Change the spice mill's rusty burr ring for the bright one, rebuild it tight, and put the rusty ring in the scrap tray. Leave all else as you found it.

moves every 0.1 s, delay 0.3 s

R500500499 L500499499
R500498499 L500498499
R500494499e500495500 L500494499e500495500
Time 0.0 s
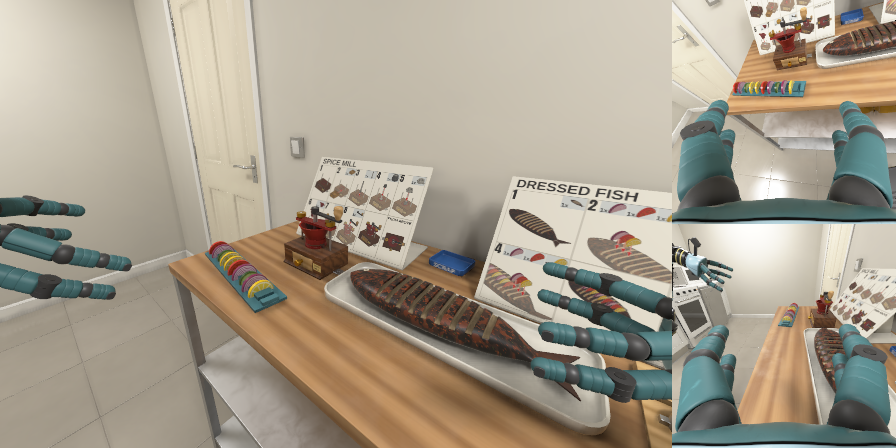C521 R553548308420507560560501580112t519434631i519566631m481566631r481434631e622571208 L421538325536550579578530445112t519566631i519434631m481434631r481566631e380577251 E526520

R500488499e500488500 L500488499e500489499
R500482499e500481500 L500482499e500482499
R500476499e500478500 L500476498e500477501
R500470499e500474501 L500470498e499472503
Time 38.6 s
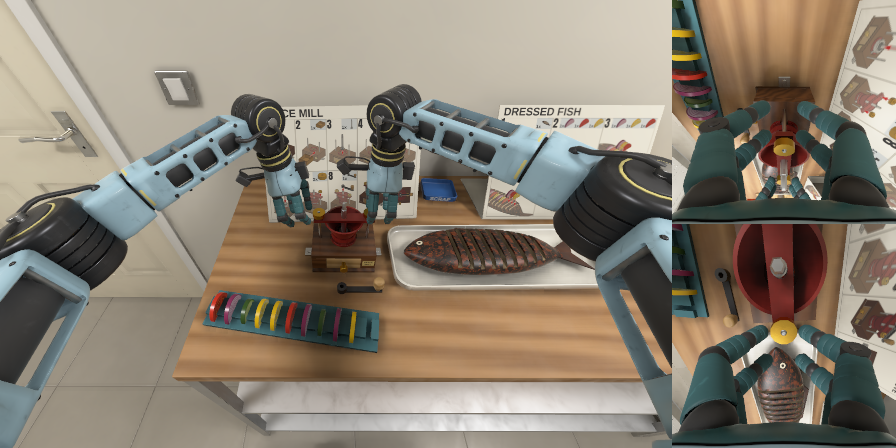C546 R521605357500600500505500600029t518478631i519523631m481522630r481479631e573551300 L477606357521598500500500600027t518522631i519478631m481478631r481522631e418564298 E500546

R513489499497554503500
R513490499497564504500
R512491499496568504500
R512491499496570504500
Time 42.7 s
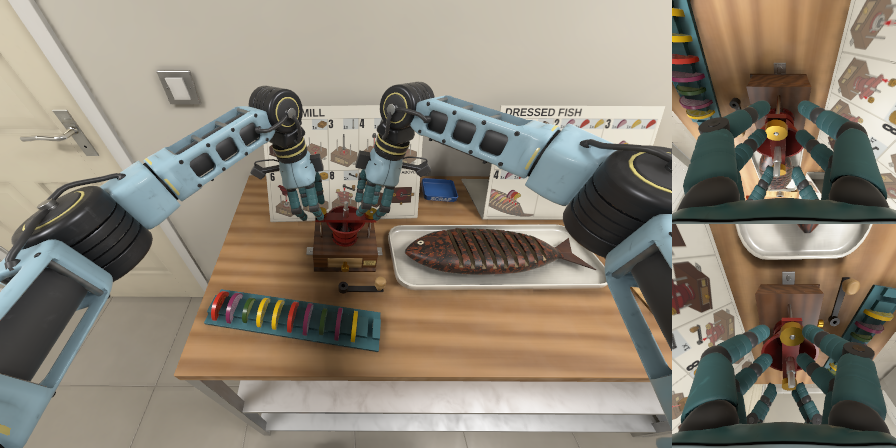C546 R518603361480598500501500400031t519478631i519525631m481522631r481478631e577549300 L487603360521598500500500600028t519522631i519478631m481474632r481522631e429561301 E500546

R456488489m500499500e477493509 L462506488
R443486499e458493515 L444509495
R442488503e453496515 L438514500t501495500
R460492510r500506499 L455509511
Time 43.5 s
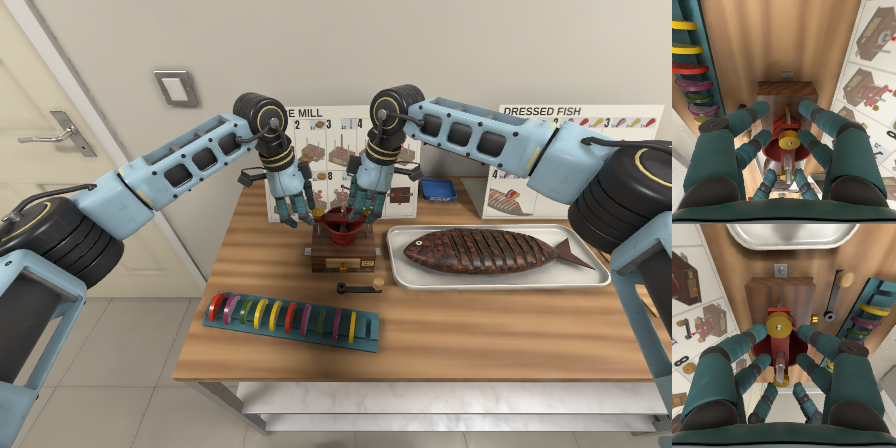C546 R509602357480598499501500400029t519477631i519522631m481522631r481478631e571547300 L477606357522598500500500600028t519522631i519478631m481478631r481523631e419564298 E500546

R563514497 L559487493
R546511487 L541492488
R519507478 L517496483
R482497481 L486502484
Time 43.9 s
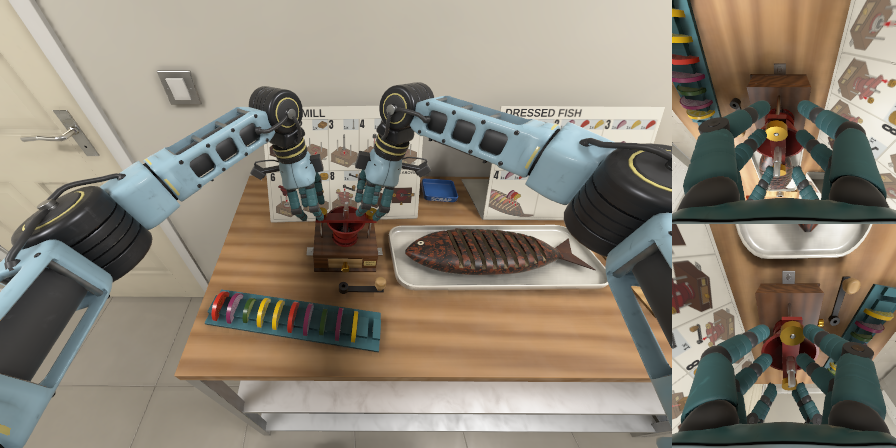C546 R518603361480598500500500400032t519478631i519526632m481522631r481478631e577548300 L487603360521598500500500600028t519522631i519478631m481474632r481522631e430561301 E500546

R456489489 L461506488
R443487498 L444509495
R442487503r500504499 L438513500t500495499
R460490509 L455508511t500496499
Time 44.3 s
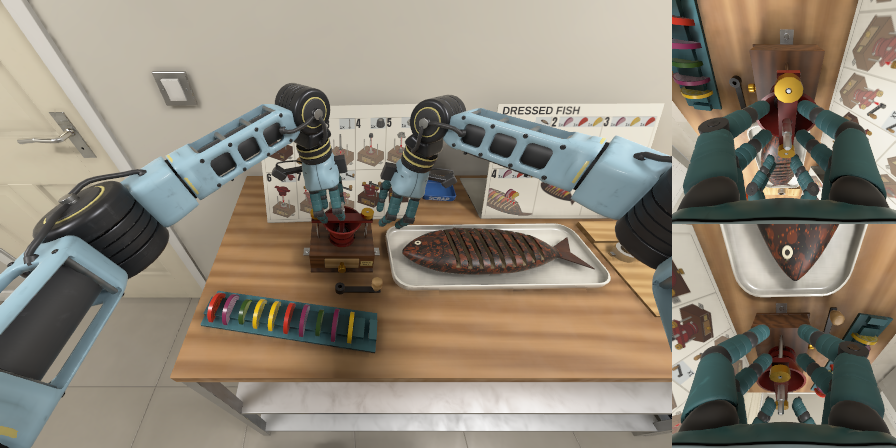C546 R524605355479598500501500400028t519478631i519522631m481522631r481478631e582548296 L493602355521598501500499600030t519524632i519478631m481478631r481522631e425562300 E500546

R483495514 L481505519t500499499
R513502513 L517496516
R537508509 L544491507
R555511503 L557488497
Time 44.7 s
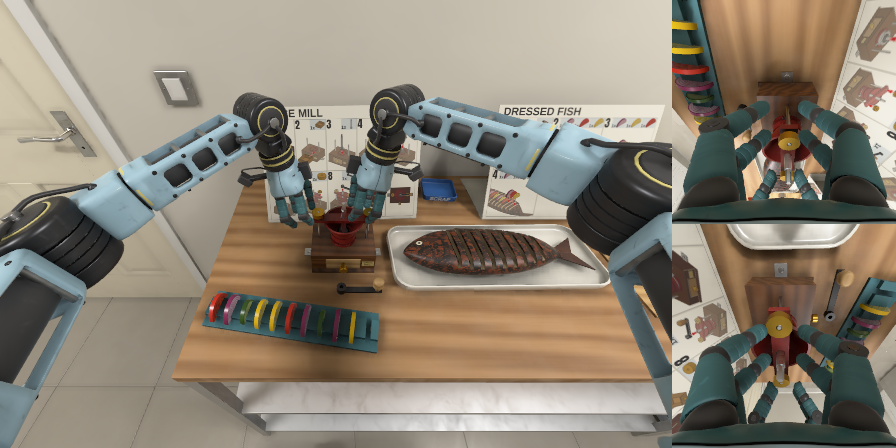C546 R509602356480598500501500400029t519476631i519522631m481522631r481477631e573547300 L478605356521598501500500600028t519522631i519478631m481478631r481524631e417564297 E500546

R562514498 L558487493
R545510487 L540492488
R520507478 L517496483
R484497480 L486502484
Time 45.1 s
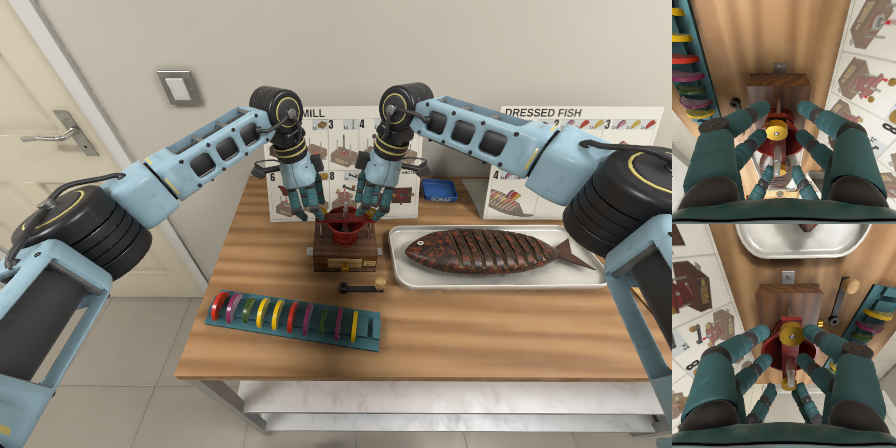C546 R518603361480598500501500400032t519478631i519525632m481522631r481478631e577549300 L487603360521598500500500600028t519522631i519478631m481474632r481522631e429561301 E500546

R456489489 L461506488
R442486499 L443509495
R441487504 L437514500
R460491509r500506499 L455509511t500496500
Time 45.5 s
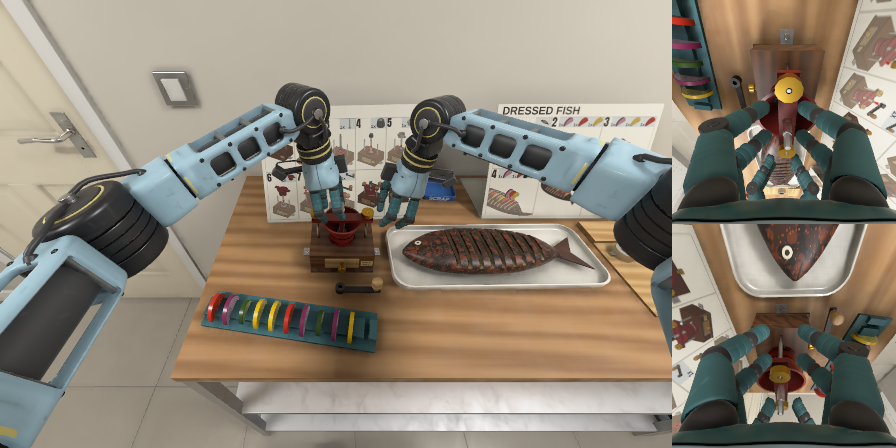C546 R524605355479598500501500400028t519478631i519522631m481523631r481478631e583549296 L493602355521598501500499600030t518524631i519478631m481478631r481522631e425561300 E500546

R483495513r500502500 L482505519t500499500
R514502513 L517496516
R538507509 L544490507
R556511503e534502491 L557487498
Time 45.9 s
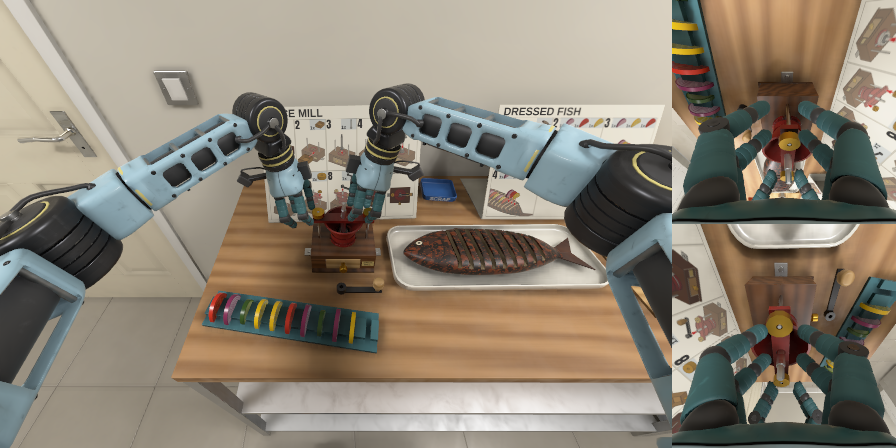C546 R509602356480598500501500400029t519477631i519522631m481522631r481477631e573548300 L478605356521598501500499600028t519522631i519478631m481478631r481524631e417564297 E500546

R562514498 L558487493
R545510487 L540492487
R519506478m500495499 L516496483
R483496480 L486502484
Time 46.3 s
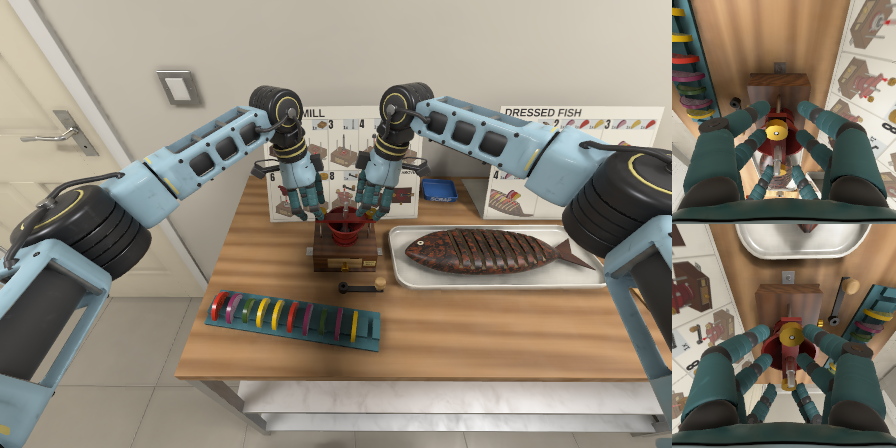C546 R518603361480598500501500400032t519478631i519525632m481522631r481478631e577549300 L487603360521598500500500600028t519522631i519478631m481474632r481522631e429561301 E500546

R456489489 L461506488
R443487499 L444510495e458512490
R441488502r500504499 L437514498e459513488
R458491501 L453510499e473510491
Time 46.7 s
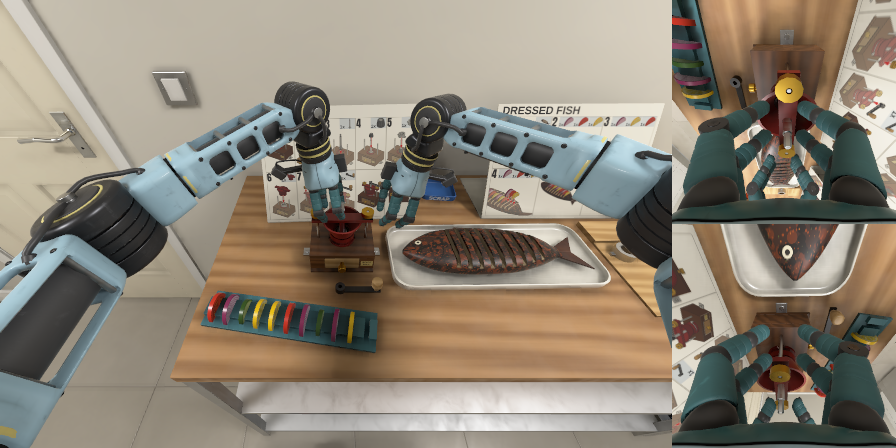C546 R524605355479598500501500400028t519478631i519522631m481522631r481478632e582548296 L493602355521598501500499600030t518524631i519478631m481478631r481522631e425561300 E500546

L474508498
hold
hold
hold
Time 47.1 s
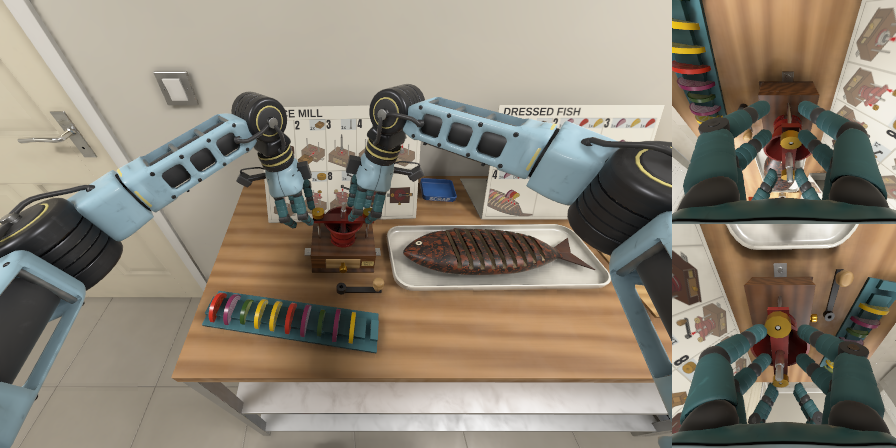C546 R509602356480598500501500400030t519476631i519522631m481522631r481477631e573547299 L477605354521598501500499600028t519522631i519478631m481478631r481524631e416565297 E500546

L500500499
R499499503 L500500505
R500499511 L502499517
R511502514 L515496520
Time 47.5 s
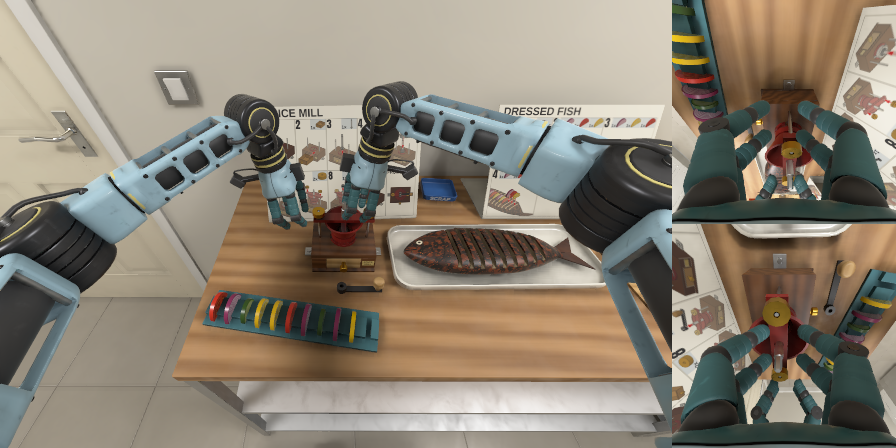C546 R507601356479598500501500400028t519478631i519522631m481522631r481478631e571547300 L475605355521598500500500600028t519522631i519478631m481478631r481522631e415565297 E500546

R528506511 L534492512
R547509505 L550489501
R562513500 L558486494
R557513493i500493499 L552489490m500507499
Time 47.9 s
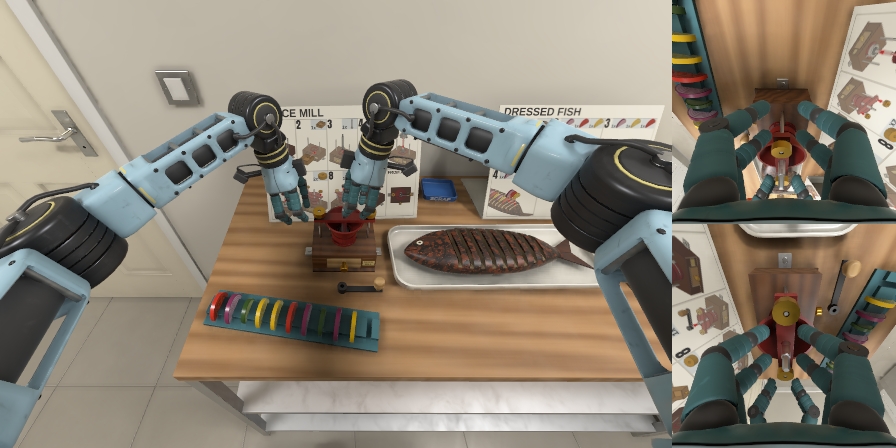C546 R508601359480598500501500400028t519478631i519522631m481522631r481478631e570547301 L477605359521598500500501600028t519522631i519478631m481478631r481522631e420563299 E500546

R535508481i500497500 L531494484
R500504478i500499500 L502500483m500501500
R467493485 L473504486
R447487494 L451508491
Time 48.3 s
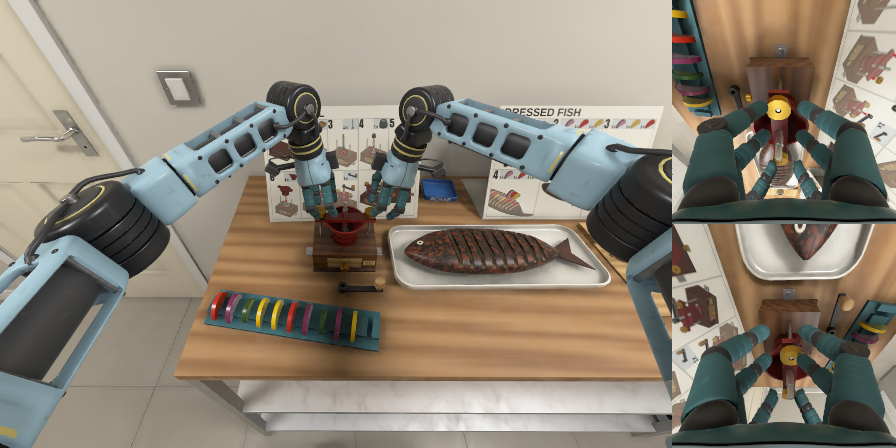C546 R525604360479598500500500400029t519478631i519523631m481521630r481478631e582549298 L494601359521598500500500600030t519522631i519475631m481477631r481522631e434560302 E500546

R441486502 L437513497
R449488506 L444513505
R471493513 L465508517r500498500
R498499514 L499501519
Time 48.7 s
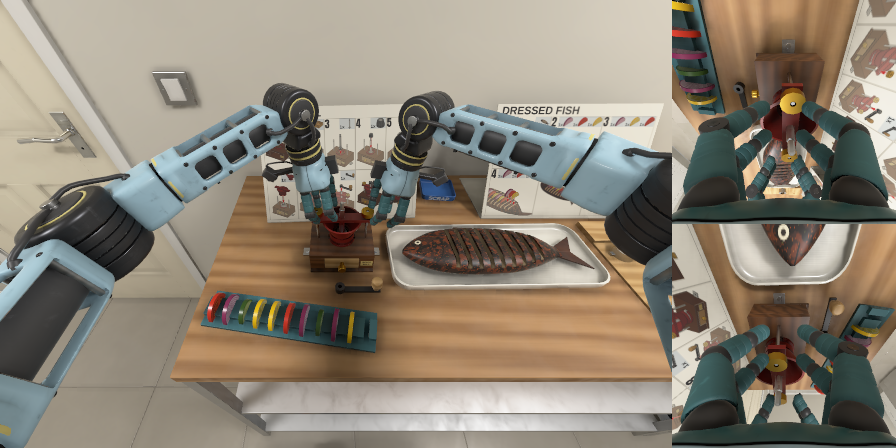C546 R519604355479598500500500400028t519478631i519522631m481522631r481472632e580548297 L489602355521598501500499600033t518527632i519478631m481478631r481522631e424562300 E500546

R527505512 L532493512
R548509505 L552489502
R563513500 L559487495
R556513493i500493499 L551489491m500507499
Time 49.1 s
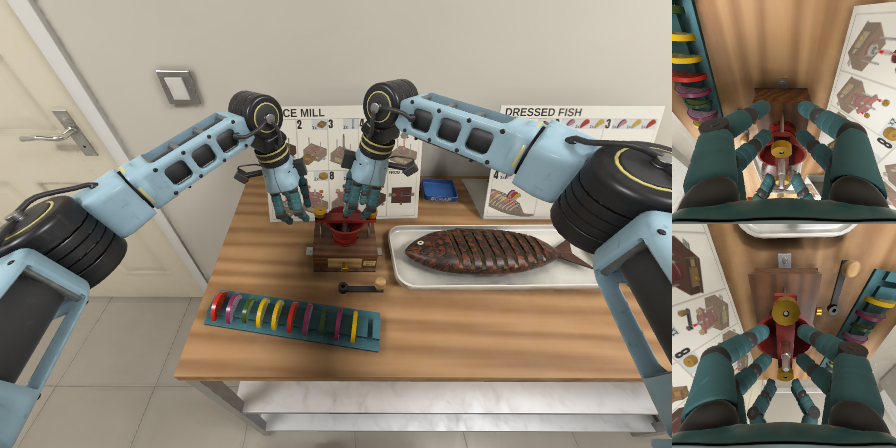C546 R510601359480598499501500400028t519478631i519522631m481522631r481478631e572548300 L478605360522598500500500600028t519522631i519478631m481478631r481522631e424563299 E500546

R534508481i500497499e535499486 L529494484m500503499
R500504478i500499500m500500501 L501499483
R468493485 L473504485
R448487494 L451508491
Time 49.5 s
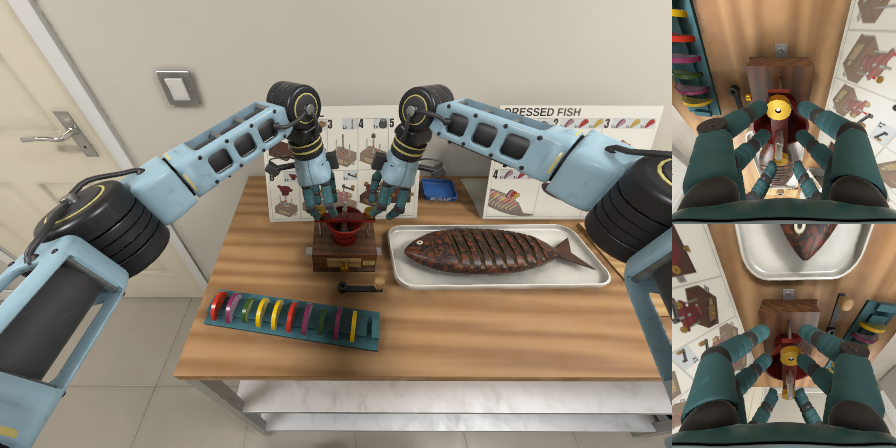C546 R526605359479598500500500400028t519478631i519522631m481522630r481478631e584550297 L495601359521598500500500600030t519522631i519476631m481477631r481522631e433560302 E500546

R441486502 L437513497
R449488506 L444513505t501494499
R471492513 L465507516t500498500
R498499514 L500500519
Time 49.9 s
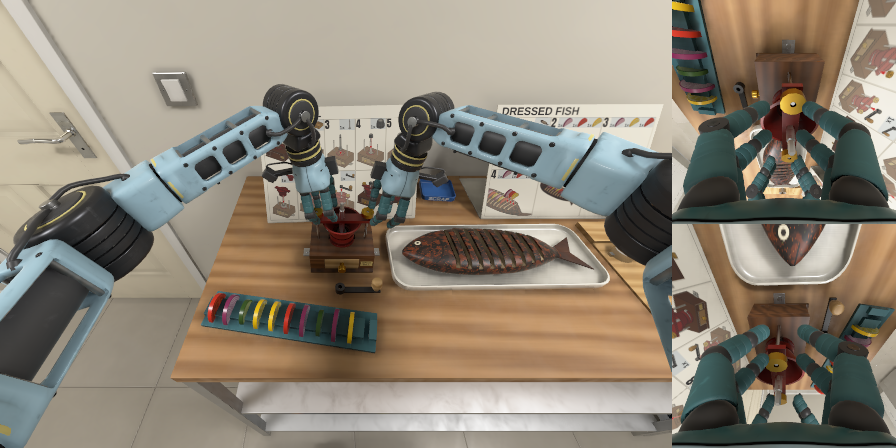C546 R517604355479598500500500400028t519478631i519522631m481522631r481473632e576548298 L486603354521598501500499600032t518525631i519478631m481478631r481522631e419563298 E500546

R527505511 L532493512
R548510505 L552489502
R562513500 L559487495
R555513493i500493499 L549490491
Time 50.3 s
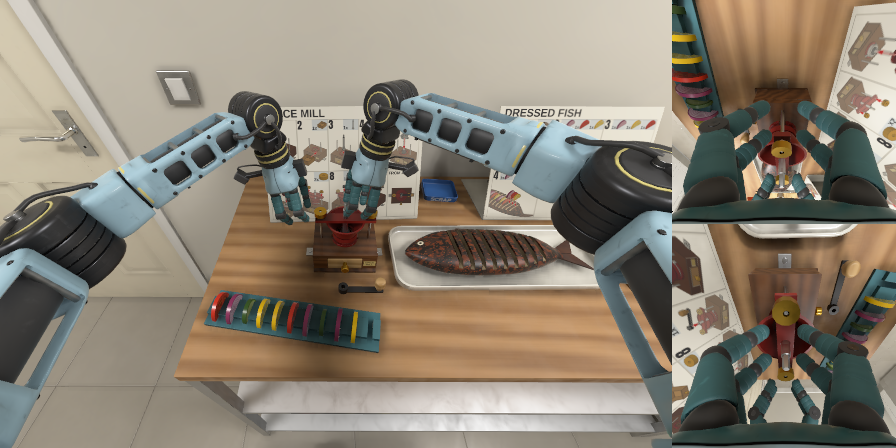C546 R510601360480598499501500400028t519478631i519522631m481522631r481478631e572548301 L479605360522598500500500600028t519522631i519478631m481478631r481522631e424563299 E500546

R534508481i500498499 L528494484
R500501478 L500499483m500501500
R468492484 L473504485
R448487495 L452508491
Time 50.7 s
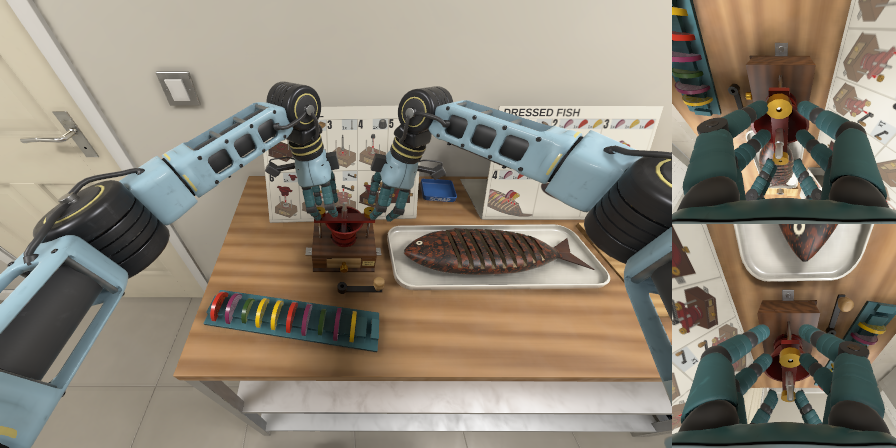C546 R525605360479598500501500400029t519478631i519523632m481525631r481478631e581550298 L493602359521598500500500600030t518522631i519476631m481477631r481522631e433560302 E500546

R441486502 L438512497
R450489506 L445512505
R472493513 L466508517
R499499514 L500501519
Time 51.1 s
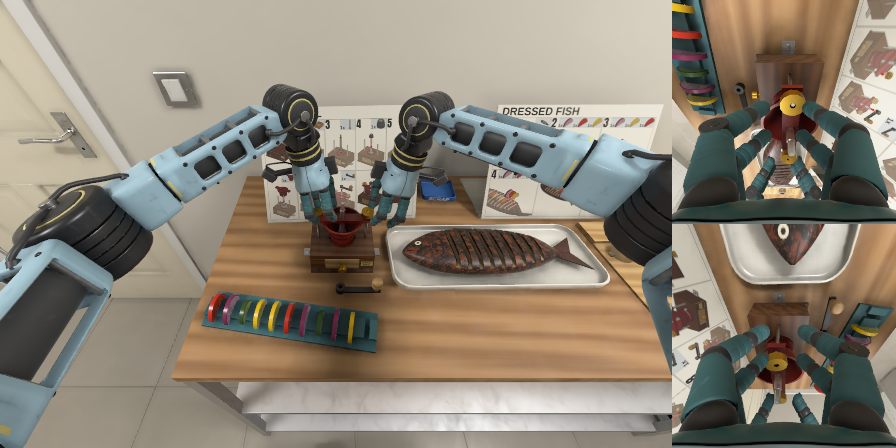C546 R517603355479598500500500400028t519478631i519522631m481522631r481474632e577548298 L486603354521598501500499600031t518524632i519478631m481478631r481522631e419563298 E500546

R527505512 L532493512
R548509506 L552489502
R561512500e539503489 L559487494
R554513492i500494500 L549490491m500506499
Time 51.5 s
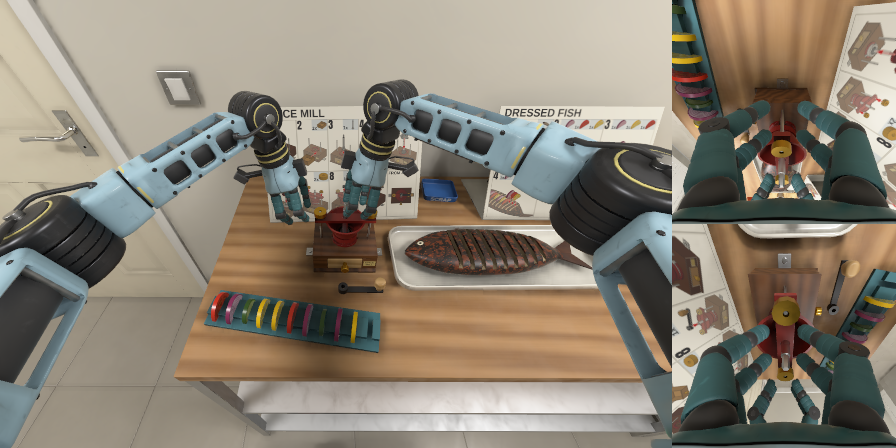C546 R509601359480598499501500400028t519477631i519522631m481522631r481478631e571548301 L477605359522598500500500600028t518522631i519478631m481478631r481523631e421563298 E500546

R533508481i500498500 L527494484
R500501478 L500499483m500501500
R468492485 L473504485
R448488494 L452508491
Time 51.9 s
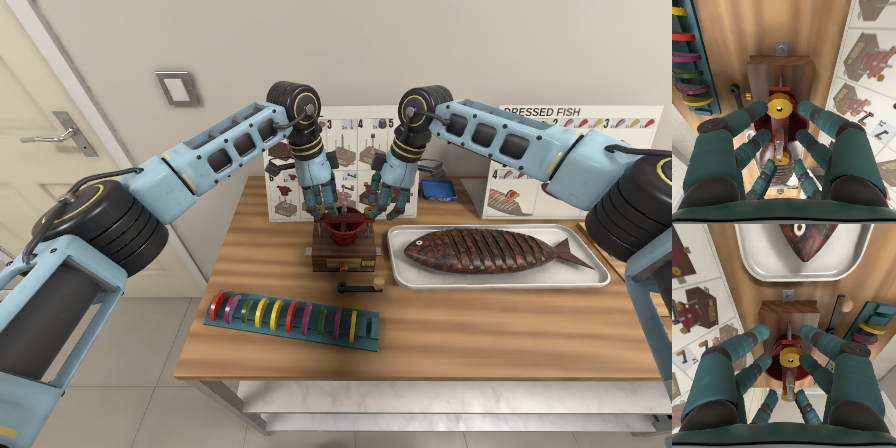C546 R525604360479598500501500400029t519478631i519523631m481524631r481478631e581549298 L493601359521598500500500600030t518522631i519476631m481477631r481522631e433560302 E500546

R441487502 L438512497
R450489506 L446513501t501494499
R472493513 L468507505t500499500
R499499514 L491504506499500501500
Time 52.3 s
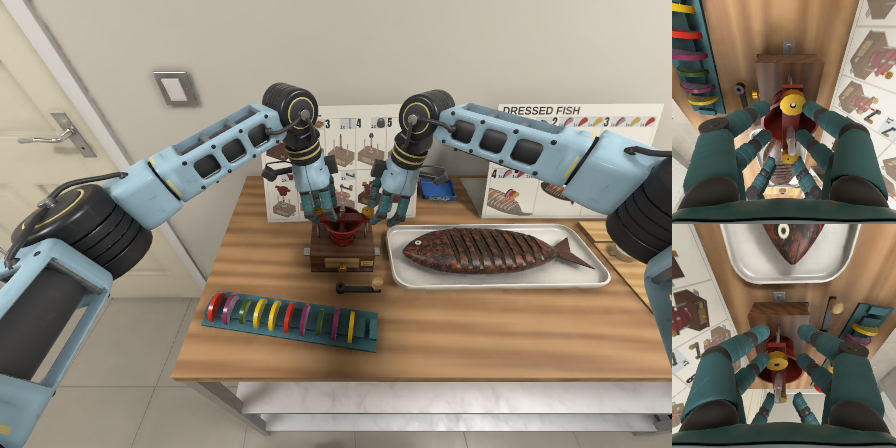C546 R519603355479598500500500400028t519478631i519522631m481522631r481473632e581548297 L489602355521598501500499600033t518527632i519478631m481478631r481522631e423562300 E500546

R526505512 L502499505
R547509506
R561512500
R553512496i500494499
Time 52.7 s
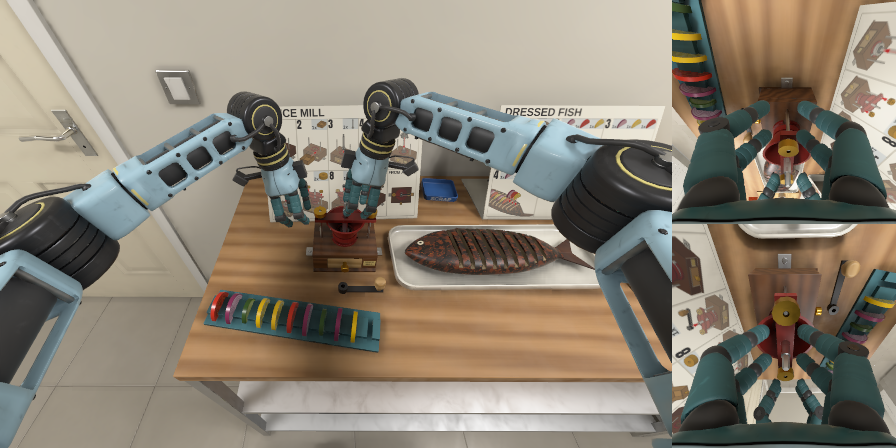C546 R509601359480598499501500400028t519477631i519522631m481522631r481478631e571548301 L477605356522598500500500600028t518522631i519478631m481478631r481522631e418563298 E500546

R531508491i500498500 L500500499
R510505491
hold
hold
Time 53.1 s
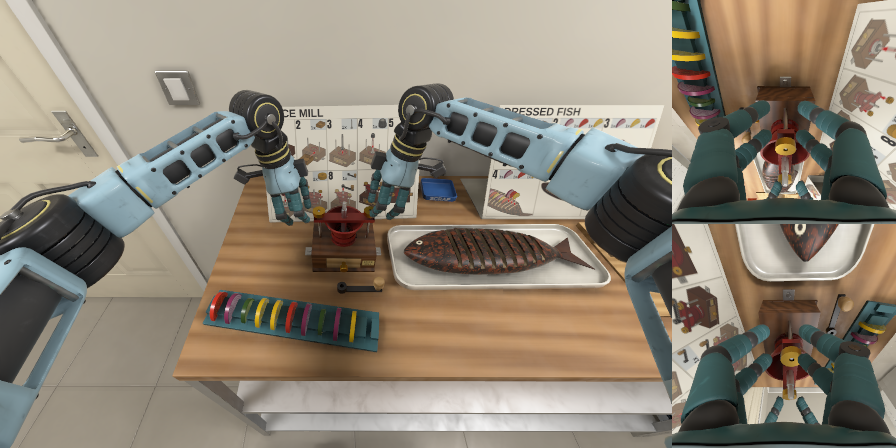C546 R526604360479598500501500400028t519478631i519522631m481523631r481478631e583550297 L477605357521598500500500600028t518522631i519478631m481478631r481522631e418563298 E500546

L499499498
R500499498
hold
hold
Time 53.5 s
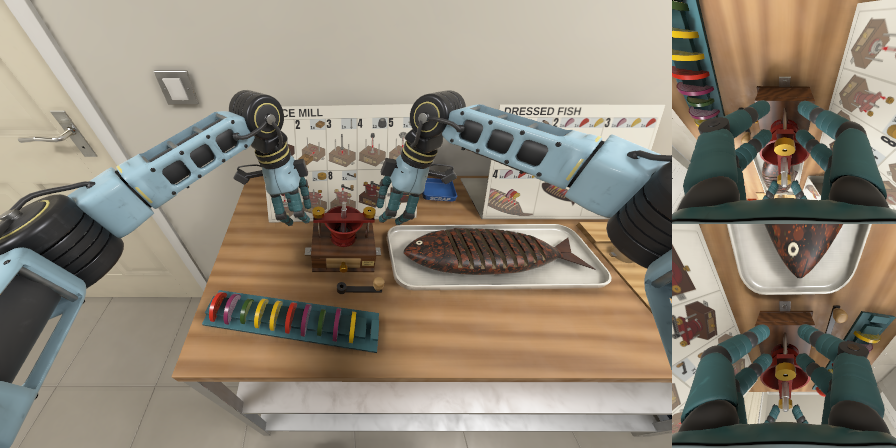C546 R527605358479598500501500400028t519478631i519522631m481522631r481478631e585550296 L477605357521598500500500600028t518522631i519478631m481478631r481522631e418563298 E500546

hold
hold
hold
R494498499500500494500t500498500i500502500m500503500r500497500 L506498499500500506500t500503500i500498500m500497500r500502500
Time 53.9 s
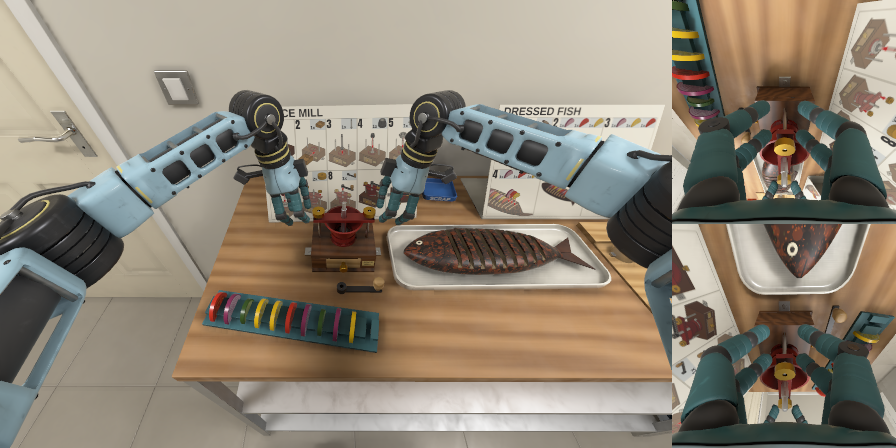C546 R527605358479598500501500400028t519478631i519522631m481522631r481478631e585549296 L477605357521598500500500600028t518522631i519478631m481478631r481522631e418563298 E500546

R488497499500500488500 L512498499500500512500
R483497499500500484500i500502500r500498500 L517497500500500516500t500502500r500502500
R483497499500500484500m500501500 L517497499500500516500m500499500
R488497499501500489500 L512497499501500511500
R494498498501500494500 L506498498501500506500
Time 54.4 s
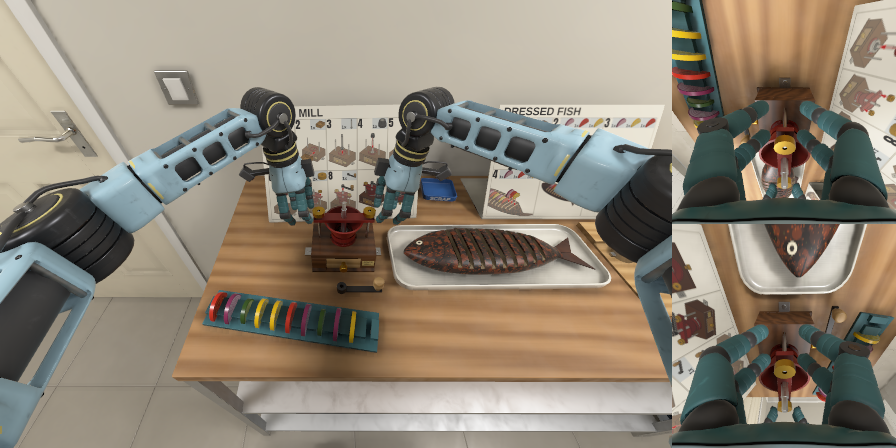C546 R524604358490600500501500400032t519476631i519524631m481524631r481476631e578547298 L480605357510599499500501600032t518525631i519476631m481476631r481524631e424561300 E500546

R498499498
hold
hold
R499500498t500505500i500494500m500495500r500506500 Lt500494500i500505500m500505500r500494500
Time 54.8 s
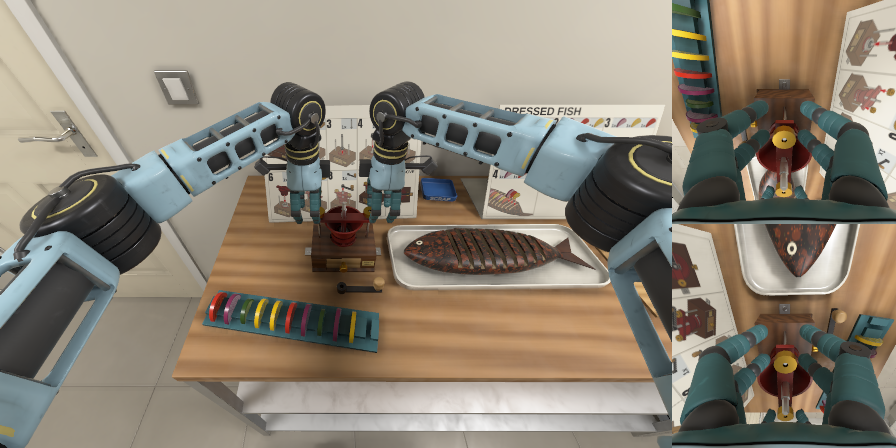C546 R522604358500600500501500400032t519476631i519524631m481525631r481476631e572546300 L482604357500600500500500600033t518525631i519476631m481475631r481524631e430558301 E500546

L501499498
Rt500505500m500495500 Li500505500m500505500
R500499498t500508497i500488496m500488496r500512496 Lt500497499i500505499m500504499r500495498
Rt500515494i500477490m500477490r500523490 Lt500499500i500501500m500502500r500498499
R500499498t500499501i500502500m500498500r500501500 Lr500497499
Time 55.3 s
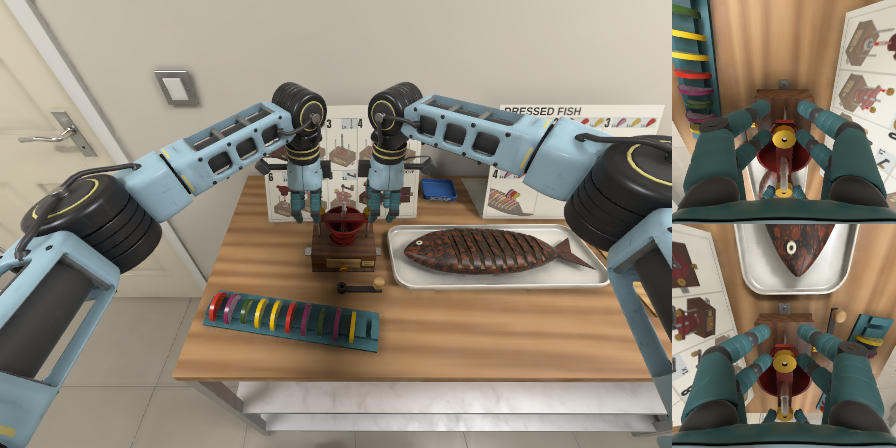C546 R521604358500600500501500400025t519479631i519521631m481522631r481479631e572546300 L483604357500600500500500600025t518520631i519479631m481478631r481521631e431558301 E500546

hold
hold
Rt500497501i500506502r500501500 Lr500496499
R500498498 Lr500495499
